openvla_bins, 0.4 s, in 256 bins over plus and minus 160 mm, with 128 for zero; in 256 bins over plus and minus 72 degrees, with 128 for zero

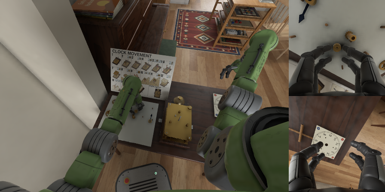R 486 -79 719, 0 57 82, -21 -80 55, 69, tips 18 -43 146, 18 43 147, -18 43 147, -18 -43 147. L -62 82 827, 0 57 82, -91 34 -24, 27, tips 19 21 146, 18 -22 146, -18 -22 146, -18 22 146. Base. Camera 753, 0 -57 -82

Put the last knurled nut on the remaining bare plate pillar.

128 128 128 128 128 128 141 128 128 128 128 128 128 128 128 128 128 128 128 128 128 128 128 128 128 28 128 126 127 128 132 127 128 132 126 128 124 126 128 128 128
